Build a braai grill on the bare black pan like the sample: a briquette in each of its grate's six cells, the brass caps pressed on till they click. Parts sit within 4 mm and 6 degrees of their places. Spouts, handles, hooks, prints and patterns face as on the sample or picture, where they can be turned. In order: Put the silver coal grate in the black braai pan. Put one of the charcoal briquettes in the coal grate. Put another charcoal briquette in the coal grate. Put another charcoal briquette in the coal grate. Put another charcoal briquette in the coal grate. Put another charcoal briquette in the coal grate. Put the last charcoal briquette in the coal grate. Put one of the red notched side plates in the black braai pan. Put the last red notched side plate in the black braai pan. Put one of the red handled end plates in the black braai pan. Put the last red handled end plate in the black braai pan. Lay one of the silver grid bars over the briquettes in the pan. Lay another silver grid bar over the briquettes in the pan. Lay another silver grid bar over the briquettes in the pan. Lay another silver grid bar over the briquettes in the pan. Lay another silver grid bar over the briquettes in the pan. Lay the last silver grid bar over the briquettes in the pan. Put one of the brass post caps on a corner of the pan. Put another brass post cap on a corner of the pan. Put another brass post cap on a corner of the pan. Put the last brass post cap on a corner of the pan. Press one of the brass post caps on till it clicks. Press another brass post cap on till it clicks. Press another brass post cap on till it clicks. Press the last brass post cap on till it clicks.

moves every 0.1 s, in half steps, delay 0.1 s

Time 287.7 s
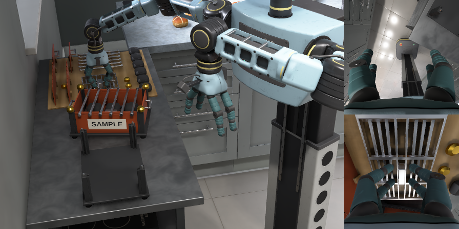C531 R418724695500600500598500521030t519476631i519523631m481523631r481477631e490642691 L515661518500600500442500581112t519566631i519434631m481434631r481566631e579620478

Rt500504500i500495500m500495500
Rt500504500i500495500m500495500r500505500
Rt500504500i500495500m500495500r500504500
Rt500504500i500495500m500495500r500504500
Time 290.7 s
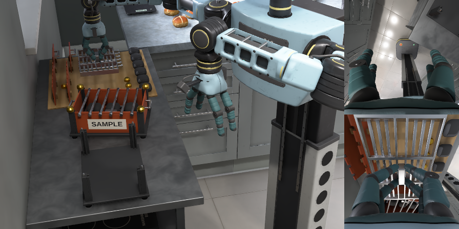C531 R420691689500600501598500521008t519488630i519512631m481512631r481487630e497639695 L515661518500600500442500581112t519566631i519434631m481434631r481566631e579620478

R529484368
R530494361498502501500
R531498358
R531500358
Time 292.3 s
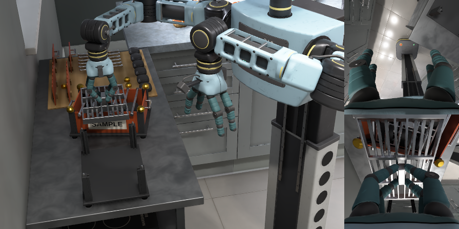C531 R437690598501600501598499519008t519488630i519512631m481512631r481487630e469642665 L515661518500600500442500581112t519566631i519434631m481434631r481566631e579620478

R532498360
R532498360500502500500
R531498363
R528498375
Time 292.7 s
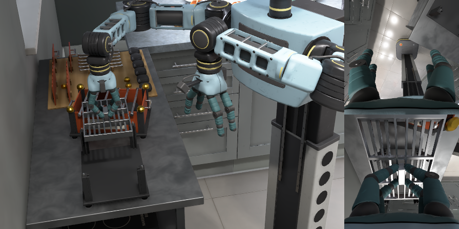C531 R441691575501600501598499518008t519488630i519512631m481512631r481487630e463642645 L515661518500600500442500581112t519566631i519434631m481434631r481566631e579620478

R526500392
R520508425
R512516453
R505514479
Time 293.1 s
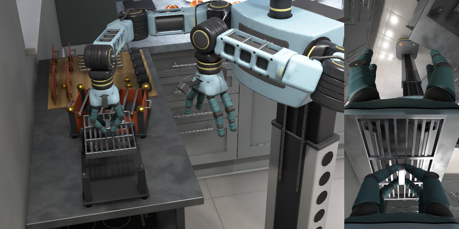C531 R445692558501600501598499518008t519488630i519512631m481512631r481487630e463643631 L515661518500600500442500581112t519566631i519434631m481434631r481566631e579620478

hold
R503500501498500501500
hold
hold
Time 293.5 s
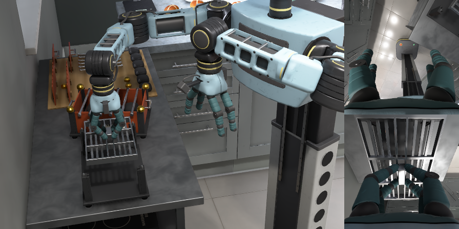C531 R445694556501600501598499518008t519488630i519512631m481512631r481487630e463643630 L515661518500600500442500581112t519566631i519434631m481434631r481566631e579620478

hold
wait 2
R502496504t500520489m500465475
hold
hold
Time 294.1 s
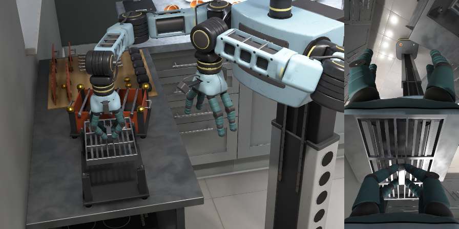C531 R445694557501600501598499518008t519488630i519512631m481512631r481487630e463644631 L515661518500600500442500581112t519566631i519434631m481434631r481566631e579620478

R504494503
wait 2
R503506501
R503516501
R503526501
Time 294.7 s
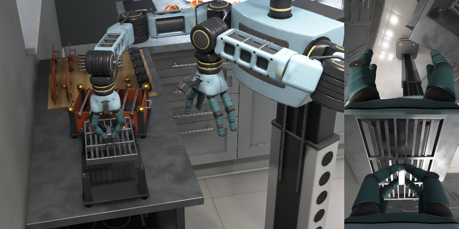C531 R445694557501600500598499518008t519488630i519512631m481512631r481487630e463644631 L515661518500600500442500581112t519566631i519434631m481434631r481566631e579620478

R501528502
R501530502
R503536501
R503548501
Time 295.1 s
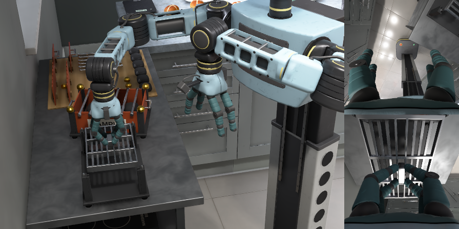C531 R445701557501600501598499518008t519488629i519512631m481512631r481487630e463647631 L515661518500600500442500581112t519566631i519434631m481434631r481566631e579620478

R504558503
R504568503
R503568501500500500500
R504558503
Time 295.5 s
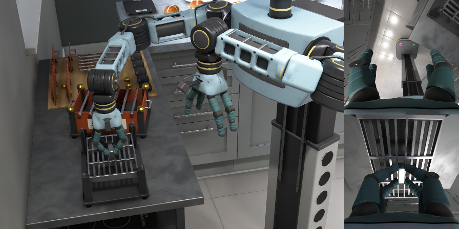C531 R445710557501600501598499518008t519488629i519512631m481512631r481487630e464650631 L515661518500600500442500581112t519566631i519434631m481434631r481566631e579620478

R503544501
R503532501
R503522501
R504512503
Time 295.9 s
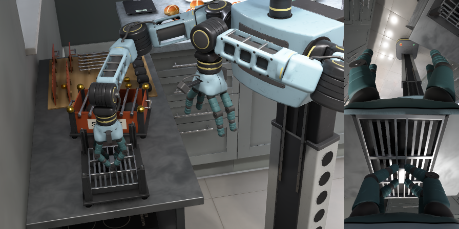C531 R445719557501600501598499518008t519488629i519512631m481512631r481487630e464654630 L515661518500600500442500581112t519566631i519434631m481434631r481566631e579620478

hold
hold
hold
R503506501t500515493i500473485m500472483r500527485
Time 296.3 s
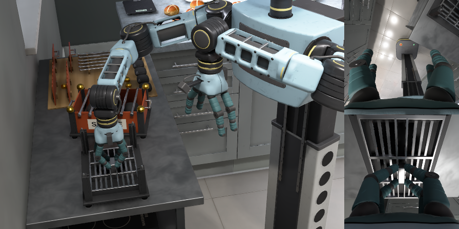C531 R445720557501600500598499518008t519488629i519512631m481511630r481487630e464654630 L516661518500600500442500581112t519566631i519434631m481434631r481566631e579620478

Rt500505498i500490496m500490496r500510496
Rt500499500i500501500m500501500r500499500
Rt500497500i500503500m500503500r500497500
Rt500496500i500505500m500505500r500495500
Rt500482501i500519500m500520500r500482500
R501498502t500480501i500521500m500522500r500481500
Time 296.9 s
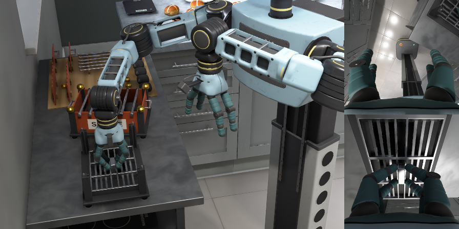C531 R445721557501600501598499518017t519483630i519516631m481516631r481483631e465655630 L515661518500600500442500581112t519566631i519434631m481434631r481566631e579620478

Rt500486501i500516500m500516500r500485500
Rr500493500
Ri500502500r500498500
R501496502
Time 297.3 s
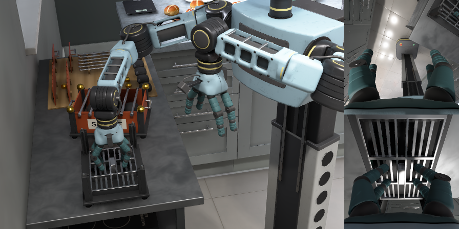C531 R445721557501600501598499518051t519466631i519534631m481534631r481466631e464654630 L515661518500600500442500581112t519566631i519434631m481434631r481566631e579620478

R502480504
R504460507
R506440529
R510430555
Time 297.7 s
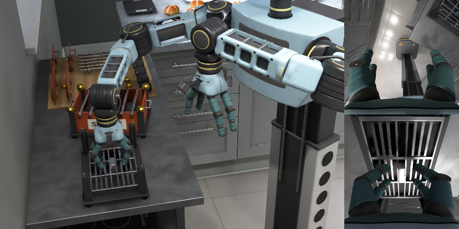C531 R445718557501600501598499518051t519466631i519534631m481534631r481466631e464653631 L515661518500600500442500581112t519566631i519434631m481434631r481566631e579620478

R513424583
R516422602
R518424614
R519428621
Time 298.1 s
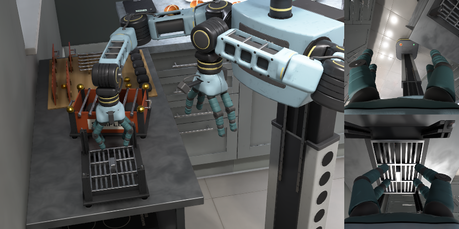C531 R447705570500600500598500518051t519466631i519534631m481534631r481466631e464647648 L515661518500600500442500581112t519566631i519434631m481434631r481566631e579620478

R519436625
R521444629
R523456632
R523466637502498499500
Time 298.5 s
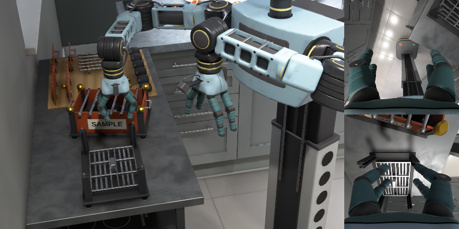C531 R449695588500600500598500518051t519466631i519534631m481534631r481466631e468644663 L515661518500600500442500581112t519566631i519434631m481434631r481566631e579620478

R522478639
R522488639
R523494641
R523498641
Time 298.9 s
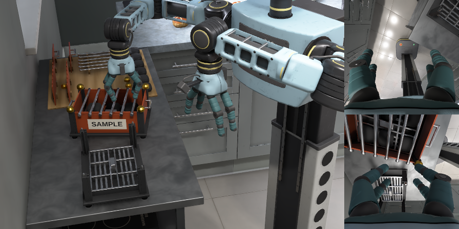C531 R452691611500600499598500519051t519466631i519534631m481534631r481466631e481641682 L515661518500600500442500581112t519566631i519434631m481434631r481566631e579620478

R525498640
R525502640e619486570
R524508638e619494558
R524516638
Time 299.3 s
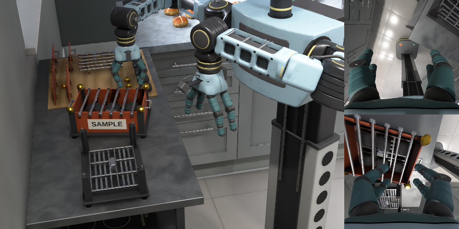C531 R455691634500600500598500519051t519466631i519534631m481534631r481466631e500638697 L515661518500600500442500581112t519566631i519434631m481434631r481566631e579620478

R523526637
R522536635
R521548629
R521560624e581498510
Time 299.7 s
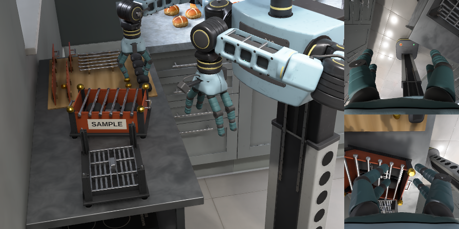C531 R459696660501600499598500519051t519466631i519534631m481534631r481466631e523636704 L515661518500600500442500581112t519566631i519434631m481434631r481566631e579620478

R520570618501498502500
R520574613
R520574604
R518568592
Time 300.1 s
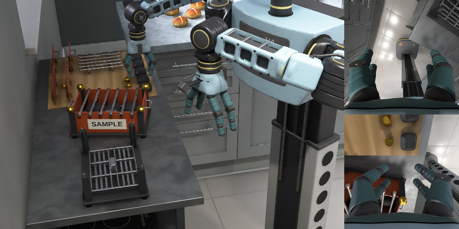C531 R461706677500600499598500519051t519466631i519534631m481534631r481466631e531636705 L515661518500600500442500581112t519566631i519434631m481434631r481566631e579619478

R513558565
R509544540
R506528520e500508500
R504512507
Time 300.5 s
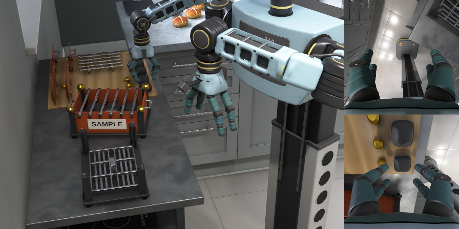C531 R463717690500600499598500520051t519466631i519534631m481534631r481466631e534637705 L515661518500600500442500581112t519566631i519434631m481434631r481566631e579619478

hold
hold
hold
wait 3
R503498496
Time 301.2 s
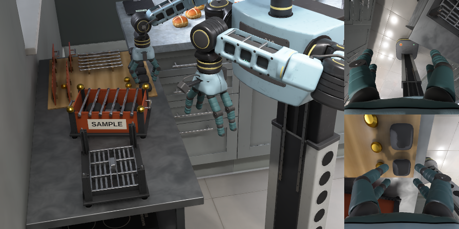C531 R463718691500600500598500520051t519466631i519534631m481534631r481466631e534637705 L515661518500600500442500581112t519566631i519434631m481434631r481566631e579620478

hold
hold
hold
hold
R502512499
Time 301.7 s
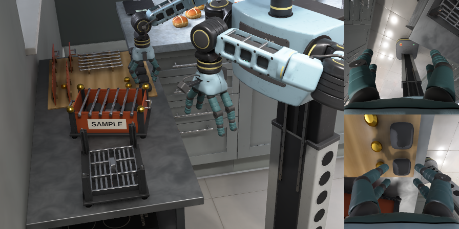C531 R463718690500600500598500520051t519466631i519534631m481534631r481466631e534637705 L515661518500600500442500581112t519566631i519434631m481434631r481566631e579620478

R504524498
R504536498
R502538499
R504536500
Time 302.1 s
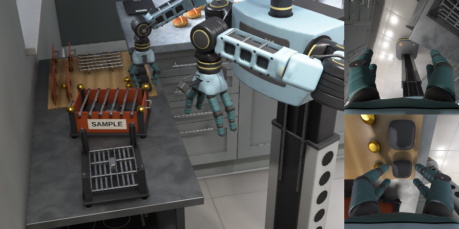C531 R463723690500600500598500520051t519466631i519534631m481534631r481466631e533638705 L515661518500600500442500581112t519566631i519434631m481434631r481566631e579620478

R504530500
R504520500
hold
hold
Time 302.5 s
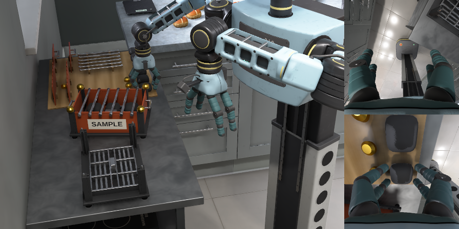C531 R463728690500600500598500520051t519466631i519534631m481534631r481466631e531638705 L515661518500600500442500581112t519566631i519434631m481434631r481566631e579620478

R502498499
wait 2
Rt500505500i500495500m500495500r500505500
hold
Rt500505500i500495500m500495500r500505500
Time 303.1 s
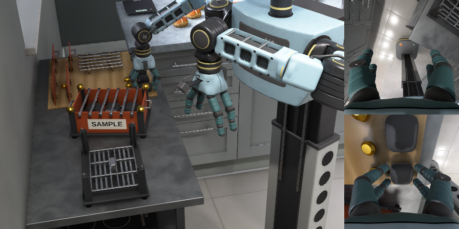C531 R463728690500600500598500520045t519470631i519531631m481532631r481469631e530638705 L515661518500600500442500581112t519566631i519434631m481434631r481566631e579620478

Rt500505500i500495500m500495500r500505500
Rt500505500i500495500m500495500r500505500
Rt500500499i500499500m500495500r500505500
Rt500503499i500495499m500496499r500504499
Rt500509498i500486497m500487497r500512497
Rt500514497i500478494m500480494r500520494
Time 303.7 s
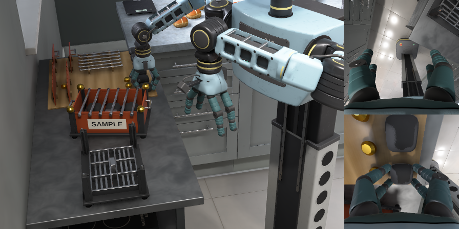C531 R463728690500600500598500520039t519473631i519528631m481528631r481473631e530638705 L515661518500600500442500581112t519566631i519434631m481434631r481566631e579620478

Ri500480495r500519495
R502488499t500510497i500483495m500484495r500516495e504504500
R502470495r500515496e513502500
R501446479500492500500e511496499
R500426457500482500500e511492499
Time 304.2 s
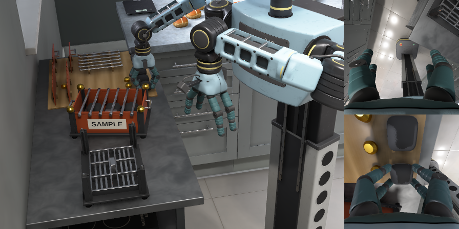C531 R463724689500600500598501520037t519474630i519527631m481527631r481474631e532638705 L515661518500600500442500581112t519566631i519434631m481434631r481566631e579620478

R499410433500472500500t500512497i500481494m500482495r500518495
R498400418500464500500t500513497i500479494m500480494r500520494
R496396408500460500500t500515496i500477492m500478492r500522492
R496396403499458498500e471498501
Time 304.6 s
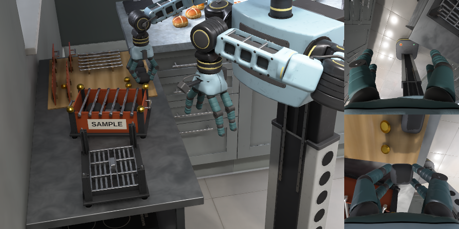C531 R462708677499600500593501538037t519474630i519527631m481526631r481474631e532636704 L515661518500600500442500581112t519566631i519434631m481434631r481566631e579620478

R495400399499458498500e457504500
R495408390500458500500m500478493e440506497
R495422381500456500500e422508493
R493434373500456500500
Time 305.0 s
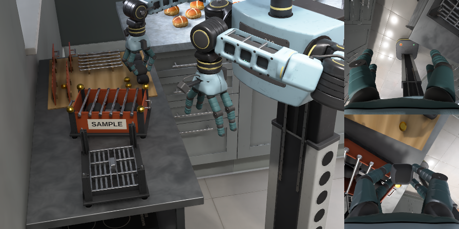C531 R461693659499600500581500559037t519474630i519527631m481526631r481474631e523637704 L515661518500600500442500581112t519566631i519434631m481434631r481566631e579620478

R494450366499454498500
R493466360499456498500
R494482357497456499500
R494490357497458499500
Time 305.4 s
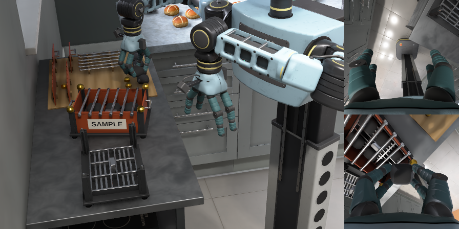C531 R460687640500600501566499575037t519474630i519527631m481526631r481474631e509637701 L515661518500600500442500581112t519566631i519434631m481434631r481566631e579620478

R494496357498458501500
R494498357498460501500
R493502355498458501500
R495508354498458501500e395514387
